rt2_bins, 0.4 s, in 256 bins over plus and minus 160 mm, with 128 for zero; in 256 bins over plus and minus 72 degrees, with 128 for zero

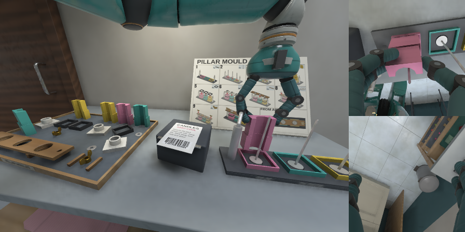R 331 -335 316, 0 0 -100, 42 91 0, 126, tips 0 -75 146, 12 74 147, -12 74 147. L 505 66 117, -14 -9 -99, 34 -94 4, 36, tips 0 28 145, 12 -19 144, -12 -33 147. Base. Head 40 22. Camera 179 60 221, 71 60 -37, 64 -76 0

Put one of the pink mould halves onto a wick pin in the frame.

0 128 128 128 128 128 128 0 128 128 128 128 128 128 128 128 128 126 126 126 129 128 128 211 128 128 128 128 128 128 128 128 128 128 128 128 128 128
